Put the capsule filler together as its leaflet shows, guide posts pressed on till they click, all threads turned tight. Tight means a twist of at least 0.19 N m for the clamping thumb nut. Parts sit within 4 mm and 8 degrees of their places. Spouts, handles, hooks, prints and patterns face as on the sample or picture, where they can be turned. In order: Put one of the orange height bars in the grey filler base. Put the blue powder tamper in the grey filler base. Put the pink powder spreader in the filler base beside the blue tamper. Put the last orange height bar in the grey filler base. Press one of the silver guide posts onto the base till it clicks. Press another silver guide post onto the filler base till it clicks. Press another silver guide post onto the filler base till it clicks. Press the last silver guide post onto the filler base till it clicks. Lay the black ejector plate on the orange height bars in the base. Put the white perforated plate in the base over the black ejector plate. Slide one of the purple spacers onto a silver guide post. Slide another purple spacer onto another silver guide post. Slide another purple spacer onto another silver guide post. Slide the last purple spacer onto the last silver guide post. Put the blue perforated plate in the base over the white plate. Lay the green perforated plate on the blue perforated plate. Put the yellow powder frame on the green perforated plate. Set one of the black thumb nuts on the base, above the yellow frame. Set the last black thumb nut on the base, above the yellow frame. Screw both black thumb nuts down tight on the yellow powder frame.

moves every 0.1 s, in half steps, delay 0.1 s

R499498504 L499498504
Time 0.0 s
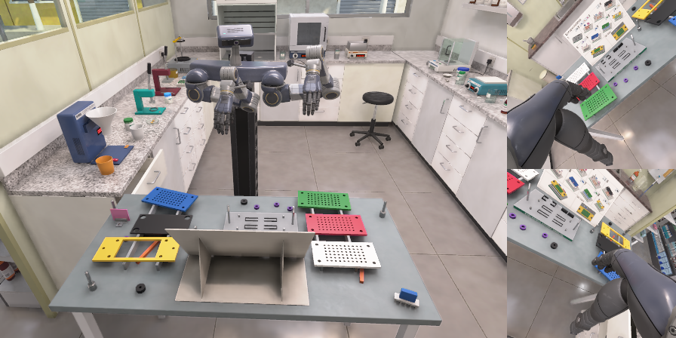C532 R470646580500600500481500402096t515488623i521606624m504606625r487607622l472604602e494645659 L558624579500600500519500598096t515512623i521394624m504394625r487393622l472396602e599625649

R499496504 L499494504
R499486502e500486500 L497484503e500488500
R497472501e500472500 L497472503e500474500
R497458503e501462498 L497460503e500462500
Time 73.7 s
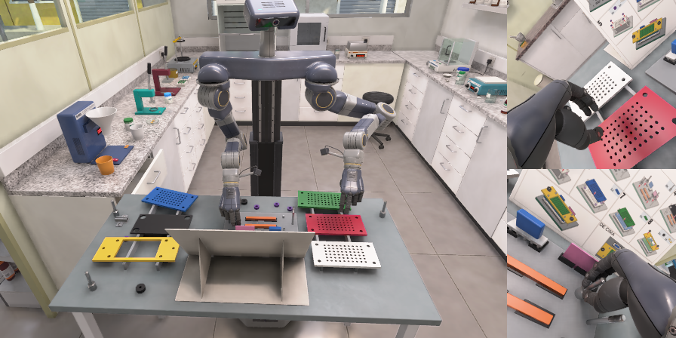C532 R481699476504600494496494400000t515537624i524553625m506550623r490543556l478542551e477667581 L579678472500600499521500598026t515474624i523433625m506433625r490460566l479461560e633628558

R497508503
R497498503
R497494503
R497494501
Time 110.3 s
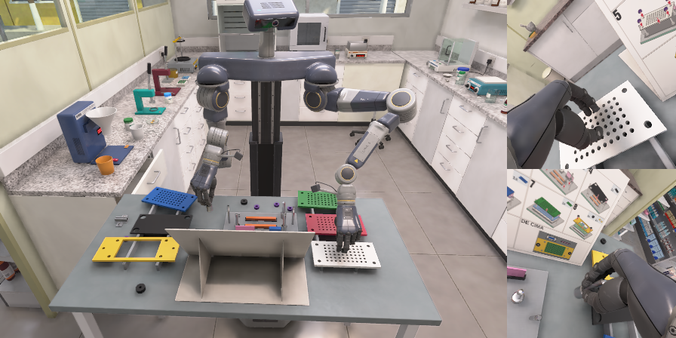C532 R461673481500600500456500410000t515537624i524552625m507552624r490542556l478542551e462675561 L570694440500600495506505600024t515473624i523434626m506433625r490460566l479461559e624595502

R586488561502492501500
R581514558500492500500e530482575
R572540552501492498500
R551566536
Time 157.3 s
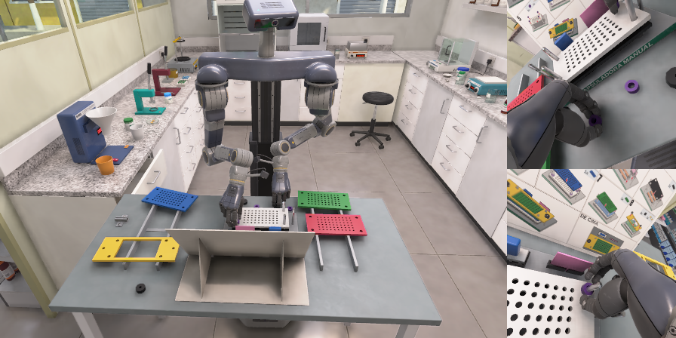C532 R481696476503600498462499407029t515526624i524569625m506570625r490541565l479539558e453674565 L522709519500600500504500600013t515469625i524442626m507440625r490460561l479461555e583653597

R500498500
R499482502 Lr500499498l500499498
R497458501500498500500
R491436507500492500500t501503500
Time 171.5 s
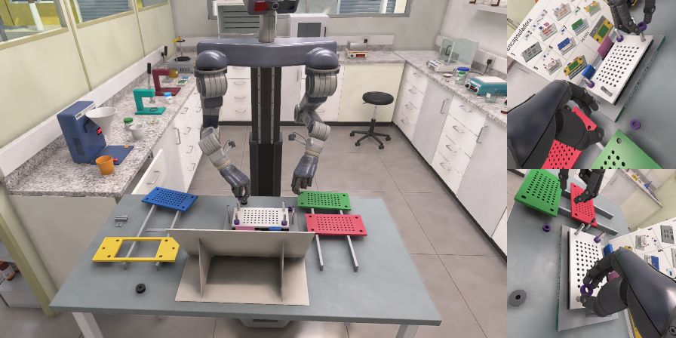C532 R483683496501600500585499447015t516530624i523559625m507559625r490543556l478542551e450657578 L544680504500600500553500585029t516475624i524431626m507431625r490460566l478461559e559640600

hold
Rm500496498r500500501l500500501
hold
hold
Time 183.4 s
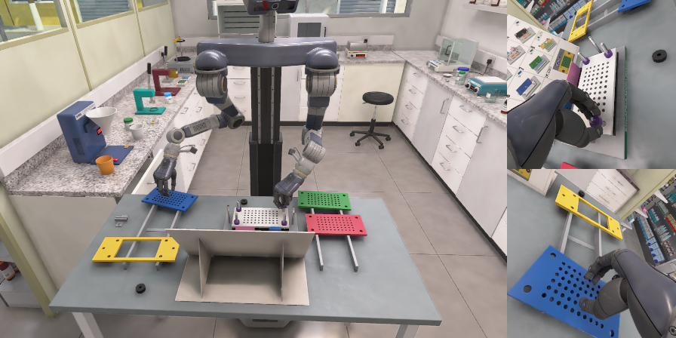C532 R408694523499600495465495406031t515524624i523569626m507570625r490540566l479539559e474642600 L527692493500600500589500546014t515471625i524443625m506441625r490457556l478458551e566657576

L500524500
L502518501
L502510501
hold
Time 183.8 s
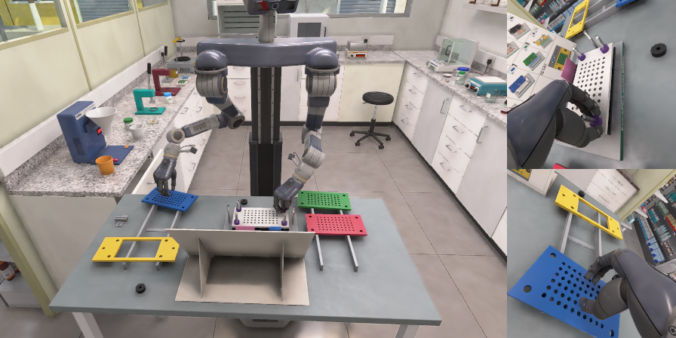C532 R408694523499600495465495406031t515524624i523569626m507570625r490540566l479539559e474642600 L527696493499600499589501546014t515471625i524443625m506441625r490457556l478458551e566656577

Lt501488497m499506497
Lt502487497i499506498
Lt502486496m500507497
Rt500493501i501510500m500504500r500500501 Li498506498
Rt499474500i500530497m500518500r499499512l500499505
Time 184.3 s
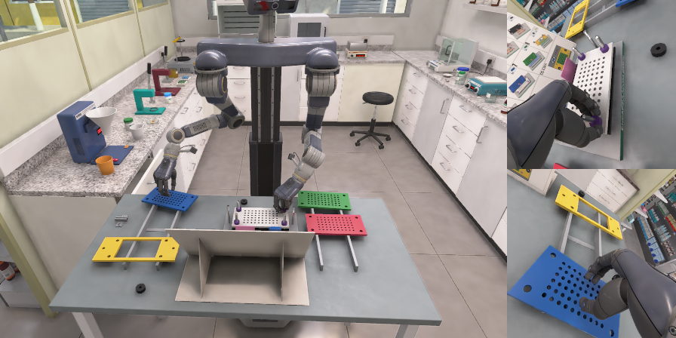C532 R408694523499600495465495406031t515524624i524570626m507570625r490540566l479539559e474642600 L527696493500600499589501546013t515471625i524443625m506441625r490457556l478458551e566656576

Rt499456493i499549488m499536496r496523541l499507530
Rt500449483i497546485m498550487r494564546l495540545
Rt500464482m497543483r496583527l489578525
Rt498481487i498515490r499564502l490579495
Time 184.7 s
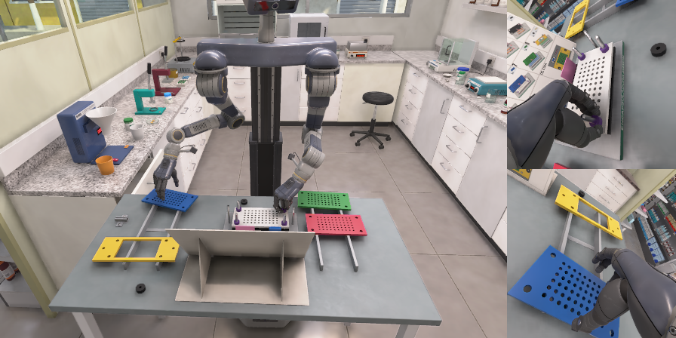C532 R408694523499600495465495406096t514475617i522620614m505613619r486577614l476558600e474642600 L527696493500600499589500546013t515471625i523443625m507441625r490457556l478458551e566656576

Rt501494494r503529492
Rt501498498m500503498r502515492l500516486
Rl501504495 L500500500
hold
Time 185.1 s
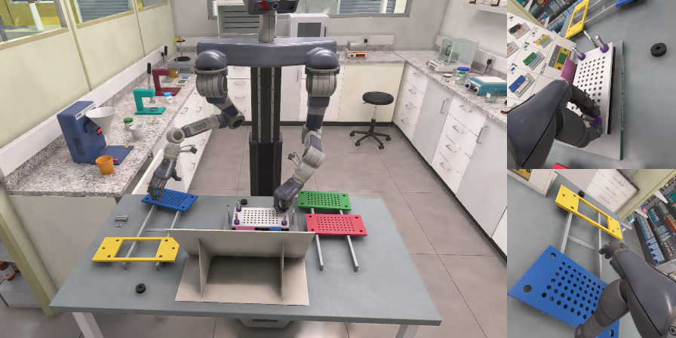C532 R408694523499600495465495406096t515464607i521630607m504630608r487627606l468624585e474642600 L527696493500600500589500546013t515471625i523443625m507441625r490457556l478458551e566656576

Rt500500499
hold
Rt500502502i500498502m500498502r500498502l501499502 Lt500489497i499505498m499506497
R503504499t500502501i500499500m500499500r500496504l502497503 L502502501t500495499i500502499m500502499
R505510498t500506505i500496503m500498501r500494505l502496505 L501504503t500501500i500499500m500499500
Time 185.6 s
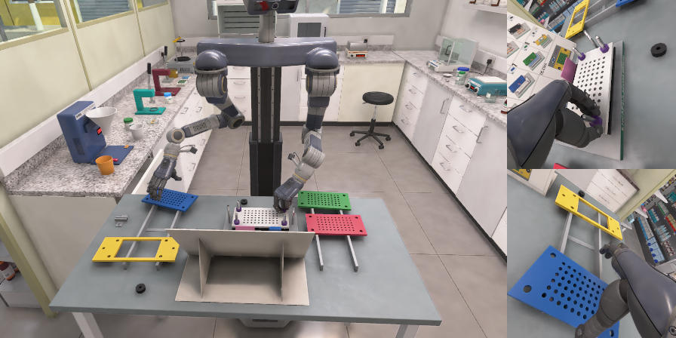C532 R408694523499600495465495406096t515465607i521629608m504629609r487630605l469624584e474642600 L527696493500600500589501546014t515471625i523443625m506441625r490457556l478458551e566656576

R505514498t500503503i500495504m500495504l501496504 Lt500502500i500498500m500498500
R504514500t500504504i500494505m500493506r500495504l501496504 Lt500504500i500497500m500497500
R506516500t500506506i500497503m500497503r500498502l500499501 Lt501505500i500496500m500497500
R507518498t500505503i500498501r500497503l500499502 Lt500509500i500490500m500492500r500501502l500501503
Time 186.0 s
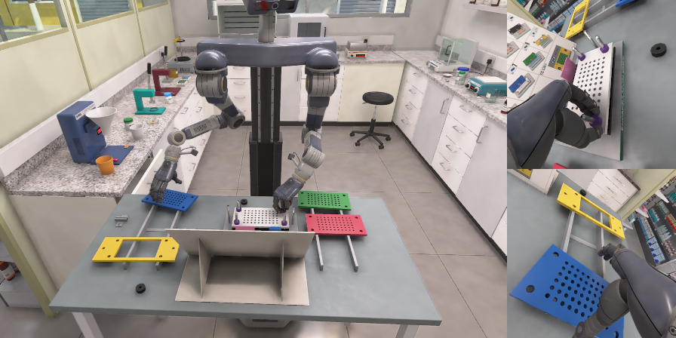C532 R409697523499600495465495406096t515469611i521623612m504624614r487624610l471618591e475642600 L527696493500600500589501546018t515472624i524440625m507438625r490457556l478458551e566656577

R505524498t500501501i500497503m500496504r500495504l500497503 Lt500509500r500502506
R503530499t500501500i500496504m500496504l501496504 Lt500508500r500500505l501502506
R502532501i500497503m500495504r500496503 Lt500502500r500501503l500501503
R502530501t500502501i500496503m500496502 Lt500497500r500500502l500500503
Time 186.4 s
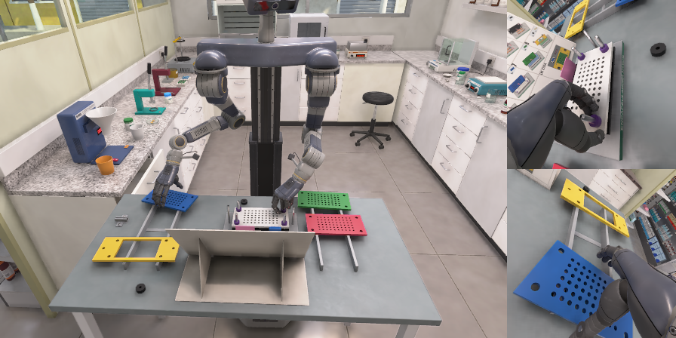C532 R410703522499600495465495406096t515473614i521620615m504620617r487619614l472615595e475642600 L527696493500600500589501546034t515480624i524432625m507432625r490459561l478460555e566656577

R500518500t500503502 Lt500496500r500500502l500500502
R500506500t500503502m500499500 Lm500498501r500500502
Rt500508504i500494503m500497502 Lt500498500i500498500r500500502
Rt500501501i500497502r500497501l500497502 Lr500500502l501500501
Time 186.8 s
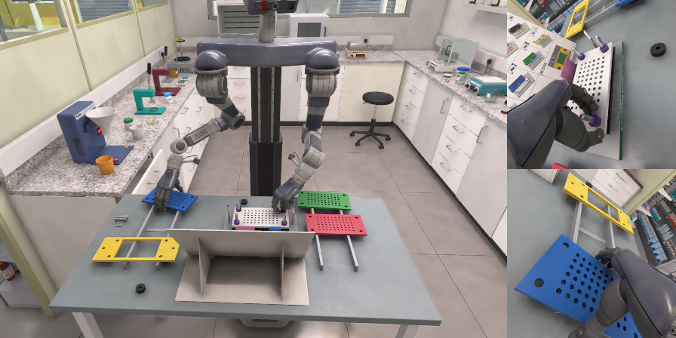C532 R410707522498600495465495406096t515477616i521617618m504617618r487618615l472615595e474643599 L527696493499600500589501546030t515477624i524431625m506432625r490459564l478460558e566656577

Rt500503502i500495503m500496503r500494503l500495504 Lm500497501r500500502
Rt500501501i500496503m500495503r500495503
Rt500503502i500495503m500495503r500496503l500495504 Li500501500r500501501l500501501
Ri500499500m500495503r500496503l500496503
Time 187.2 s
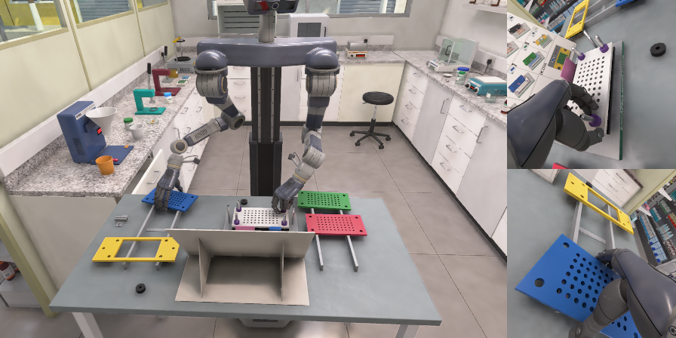C532 R410706522498600495465495406096t515480619i521612621m504612622r487612618l472610598e474643599 L527696493499600499589501546030t515476624i524430625m506431625r490459566l479460559e566656577

Rt500502501m500495502r500495503l500494504
Rt500505503m500495502r500495502l500494504
Rt500505503m500495502r500494501 Lm499497501
Rt500502501i500501500m500496501r500499500
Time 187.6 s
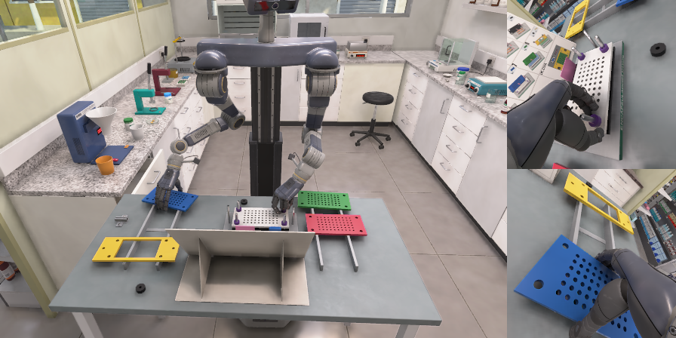C532 R410706522499600495465495406096t515482621i521611621m504606625r487608621l472603603e474643599 L527696493499600499589501546030t515476624i524431625m506431625r490460566l478461559e566656577

Rt500509503i500499501m500501500l500501500 Lm500497501
Rt500520505i500493502m500498500 Lm500497501
Rt500529506i500488504m500494501r500497501
Rt500530505i500486504m500491501r501495501
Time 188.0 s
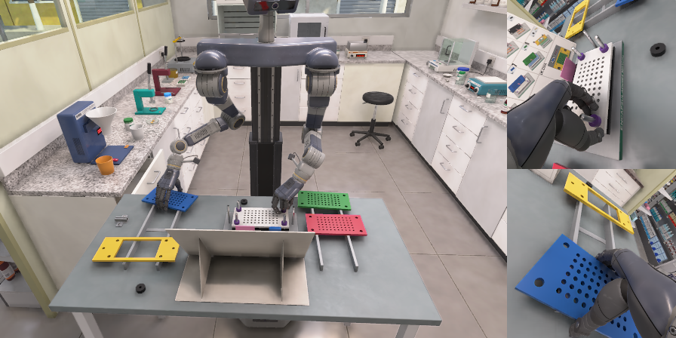C532 R410706523499600495465495406096t515487622i521611621m504607625r487609620l472601604e474643599 L527696493499600499589501546030t515476624i524431625m506431625r490460566l478461559e566656577

Rt499527504m500490501r501493502
Lm501497501
Ri500486504
Lm501497502
L500500500
R503484497 L500484500
R507464492500498500500 L502462501502498501500
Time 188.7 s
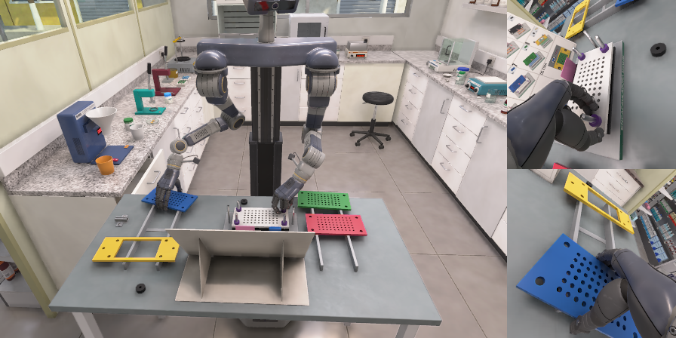C532 R410705523499600496465496406096t515488623i520611621m504607625r487609620l472602604e475643599 L527695493500600500589501546031t515476624i524431625m507428627r490460566l478461559e566656577

R522446474499496502500t498525504m501490501r501492502 L514440507500490500500m500501499
R537434456499494502500 L531430515500482500500m500502498
R550430446500494500500 L545450523499474502500
R557434442500492500500 L554482528499468502500
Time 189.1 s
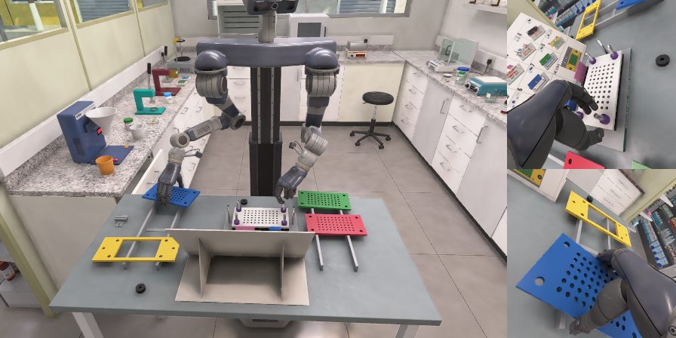C532 R417693514499600496469496405096t516487622i521611621m504607625r487609620l472602604e475643598 L533683496499600499582501557031t515476624i524431625m507430625r490460566l478461559e565654581

R563442444497492501500 L559504532499464502500m500501500
R572450448497492501500 L559512532498464499500
R583460454500492500500t496526504 L559514532498464499500
R591472461500492500500 L559514532497464501500
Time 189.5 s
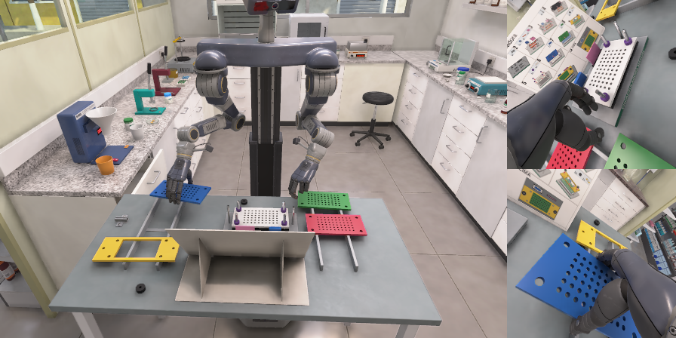C532 R433682502499600496475495403096t515487622i521611621m504607625r488609620l472602604e475644597 L545684503499600498563502577030t515476624i524431625m507431625r490460566l478461559e559642598

R595484469500492500500 L559512530499464502500
R599494475500490500500 L559514530500464500500
R602498478498490499500 L557514531498464499500e456446533
R602498478498492499500 L557514531498464499500e456450527
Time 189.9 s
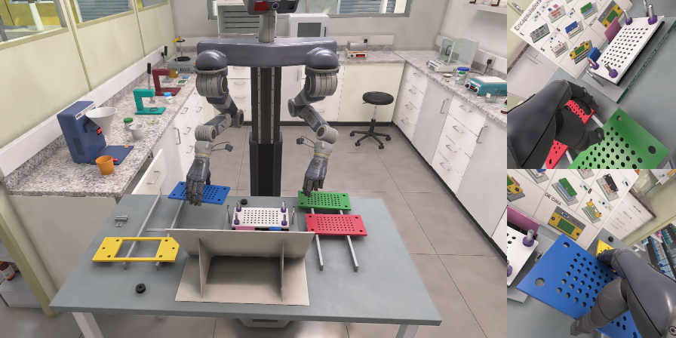C532 R455680496499600495481495402096t514487622i521611621m504607625r488609620l472602604e474643600 L558687510498600496539504592030t515476624i524431625m507431625r490460566l478461559e551630608

R602498478500492500500t498525504 L555514531500464500500e464458517
R602498478500492500500 L554514528499466502500e481464517
R602498478500492500500 L539520521498476499500e496476511
R602498478500492500500 L523530513500486500500
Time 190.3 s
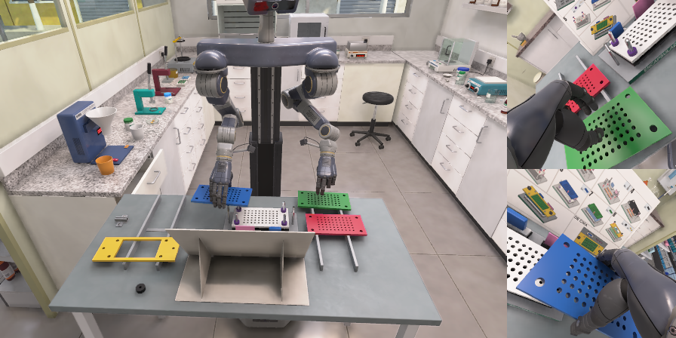C532 R477680492499600495486495401096t514487622i521611621m504607625r488609620l472602604e474646596 L569691516499600495516505599030t515476624i524431625m507431625r490460566l478461559e546622611

R600498477500490500500e500528460 L511524506500494500500
R600500477500490500500
R597502478498492499500
R590504480499492497500
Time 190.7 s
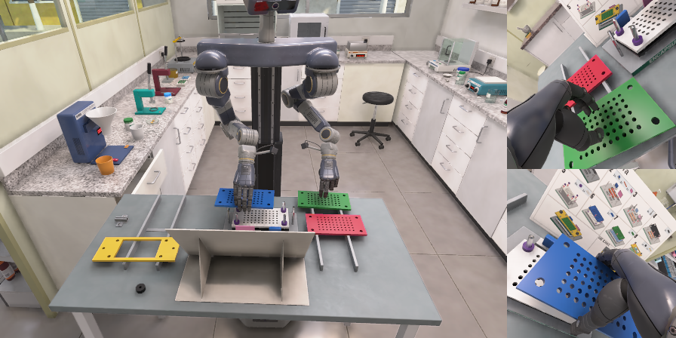C532 R499681487498600495492495400096t514487622i521611621m504607625r488609620l472602604e473652586 L570694517499600495514505599030t515476624i524431625m507431625r490460566l478461559e546622611

R564516487
R534528495t498524504r501491502
R513522499500498500500
R504508501
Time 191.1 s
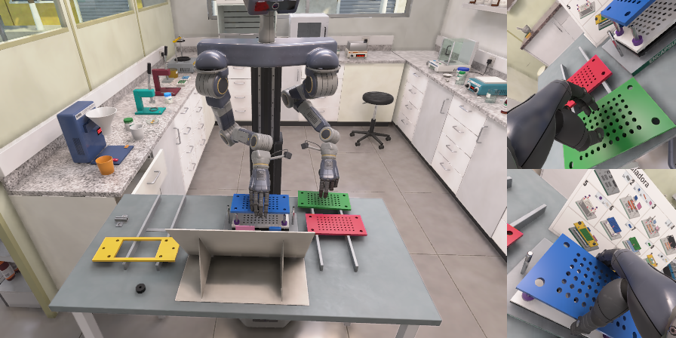C532 R508686485499600495495495400096t514487622i521611621m504607625r488609620l472602604e473655580 L570694516499600495514505599030t515476624i524431625m507431625r490460566l478461559e546622611

hold
hold
R499504502501500498500 L500500500
R497510503503500499500
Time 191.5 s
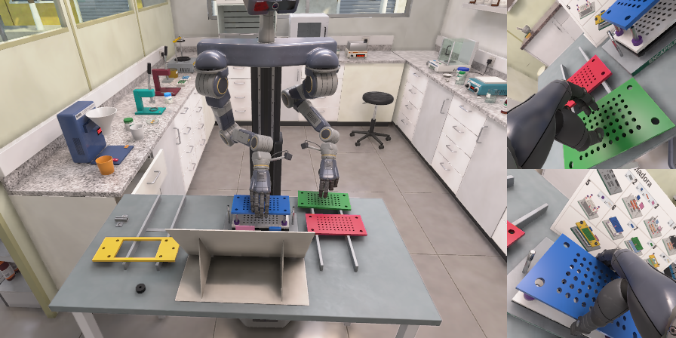C532 R508687485500600495495495400096t514487622i521611621m504607625r488609620l472602604e473655581 L570694516499600495514505599030t515476624i524431625m507431625r490460566l478461559e546622611

R496510505t499523504
R499508504
R499508502
R498510499
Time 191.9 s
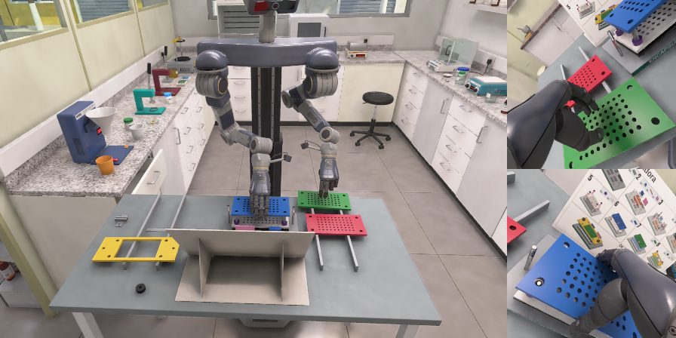C532 R508689485500600496495496400096t515487622i521611621m504606625r488609620l472602604e473655581 L570694516499600495514505599030t515476624i524431625m507431625r490460566l478461559e546622611

R500514500
R499518502
R499524502
R499526502
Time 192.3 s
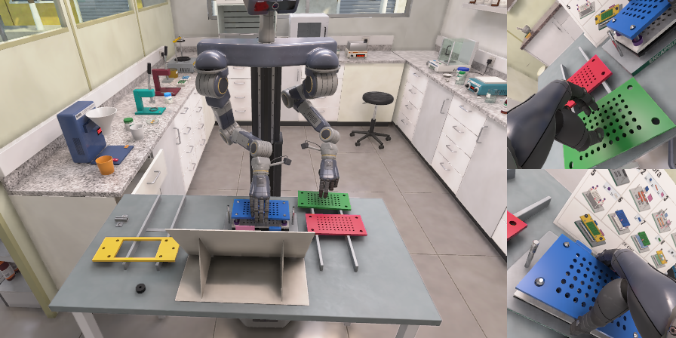C532 R508694485500600496495496400096t515487622i521610621m504607625r488609620l472602604e472654582 L570694516499600495514505599030t515476624i524431625m507431625r490460566l478461559e546622611

R499522502
R499516502
R499508502
R499502502
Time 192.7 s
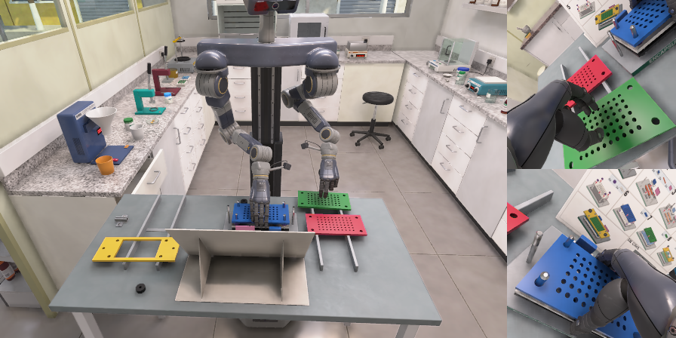C532 R508698485500600496495496400096t515487622i521610621m504607625r488609620l472602604e472654583 L570694516499600495514505599030t515476624i524431625m507431625r490460566l478461559e546622611

Rt498522504r500491503
hold
Li500499500
Rr501489503 Lt499507502i501490501m500496501r500500501
Lt498526501i500470497m500479500r500498515l501501505
Lt499544493i499452488m499460494r497475542l499493530
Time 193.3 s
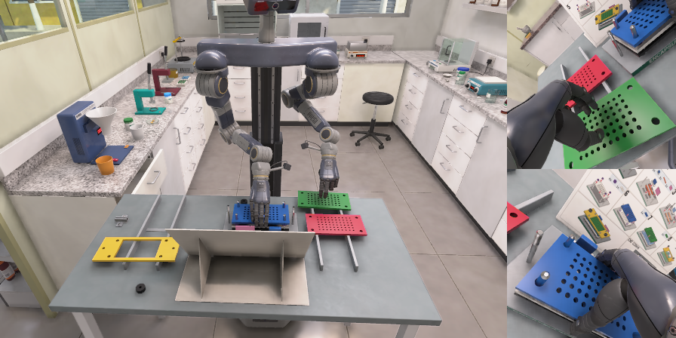C532 R508698485500600496495496400096t515487622i521610621m504606625r488608621l472602604e472654583 L570694516499600495514505599047t514484626i524420626m507425626r490460569l479461560e546622611

Lt501551482i497455484m498453488r496435545l495459545
Lt500536482m497462485r497414522l489421525
Li498484490l491422495
Lt500508492m499488492r502468490l497456482
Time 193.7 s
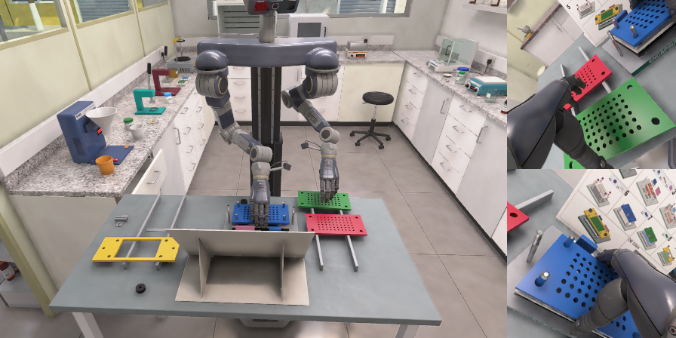C532 R508698485500600496495496400096t515487622i521610621m504606625r488608621l472602604e472654583 L570694516499600495514505599096t514534609i521374610m504375612r486380610l469391599e546622611

Lr501489494l501487488
R499500502t498516503i500490503m500492501r500492502 L499500502t501497503i500503503m500501502r501500501
Rt499505501i500497501m500497500r500497501l500501500 L499506502t500495504i500502502m500502502
Rt500499500i500501500m500501500r500501500 L499512502t500498502i500503502m500502502l501501501
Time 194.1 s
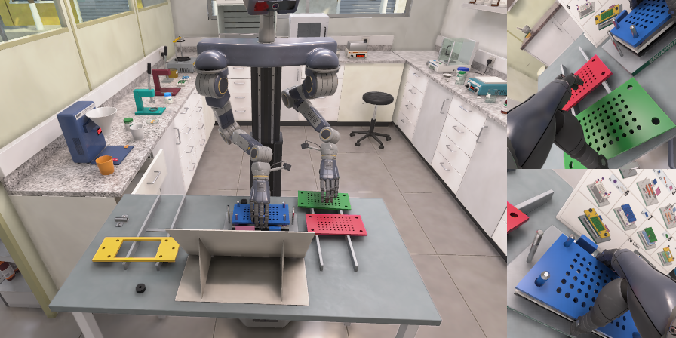C532 R508698485500600496495496400096t515487622i521611621m504607624r488609621l472602604e472654583 L570694517499600495514505599096t515533609i521373609m504372611r488372607l471379589e546622611

Rt500497500i500502499m500502499r500502499l500502499 L499514502t500496503i500505504m500505504r500505504l501502502
Rt500497499i500503498m500503498r500503498l500503499 L499516502t500497503r500505504l501505505
Rt500498499i500503497m500504497r500504497l500503498 L499518502m500505504r500505504
Rt500493496i500508494m500508495r500507495l500508494 L497518501t500495504i500505504m500505504r500505504l500503503
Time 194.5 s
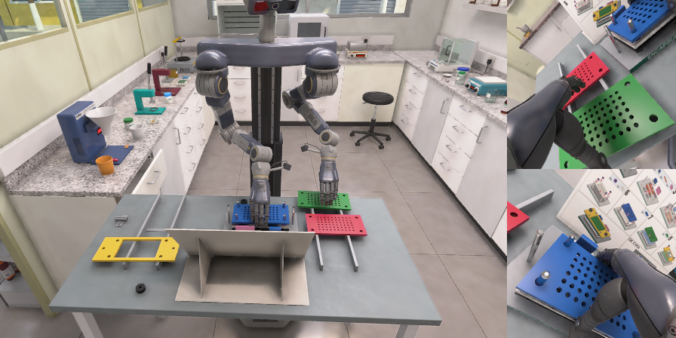C532 R508698485500600497495497400096t515482621i521614619m504611622r487613619l472604603e472654583 L570698517499600495514505599096t515529612i521377613m504377615r488378612l472384593e547623611

R500500500500500500500t500493495i500506496m500508495r500503498 L497526501t500498502m500505504r500505504
Rt500497497i500502499m500503498 L500532500t500498501i500505503m500505503
Rt500502500i500497503m500499502l499505496 L500532500t500498501i500504503m500503502
Ri500495504m500497502r500499501 L500528500t500497502
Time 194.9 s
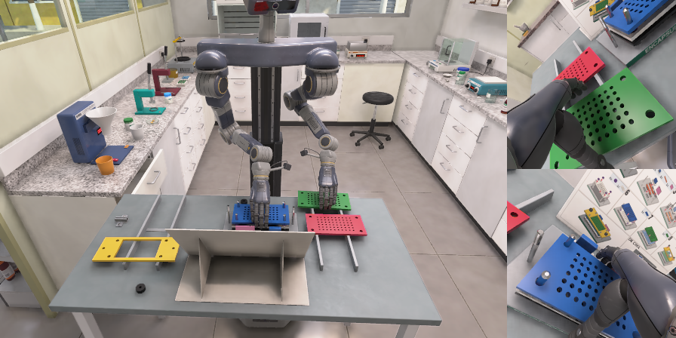C532 R508698485500600497495497400096t515478617i521619616m504616619r487616617l473609599e472654583 L570704517499600495514505599096t515526615i521382617m504383619r488382615l472385595e549626610

Ri500495504 L499516502i500501501m500501501
Lt500491504i500505502m500503501
Ri500498501 L500500500t500498501i500501500m501500500
Rt500501500 L500500500t500499501i500503503m500504503r500505503l500504503
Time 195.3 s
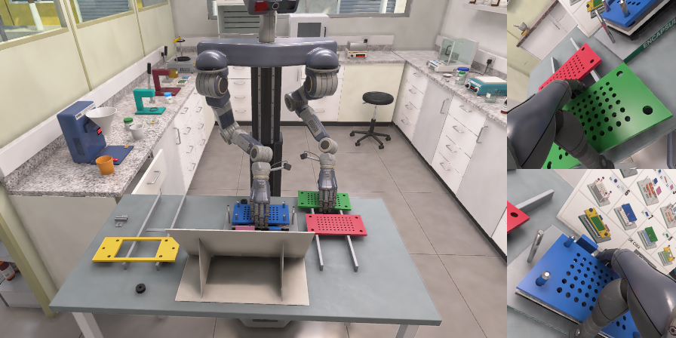C532 R508698485500600497495497400096t515479618i521614620m504614620r488615617l472609599e472654583 L570707517499600495514505599096t515519618i521386619m504385620r488383615l472385595e550626610

Lt500499501i500502502m500504503l500505504
Li500504503r500505503l500505504
Lt500497502i500504502m500505503r500505503l500505503
Li500502501m500505503r500505503l500504503
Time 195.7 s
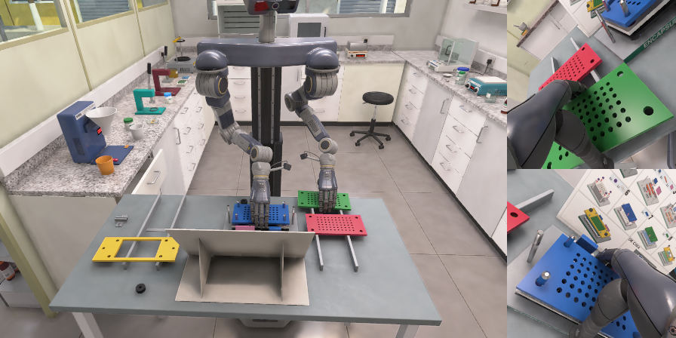C532 R508698485500600497495497400096t515480618i521614619m504614620r488615617l472609599e472654583 L570707517499600495514505599096t515519619i521388621m504389623r488388619l472391599e550626610

Lt500496502m500505502r500505502l500506504
Lt500495503m500506501r500505501l500504503
Lt500497501m500505500r500502500l501504503
Lt500498500i500502501m500501500r500499500
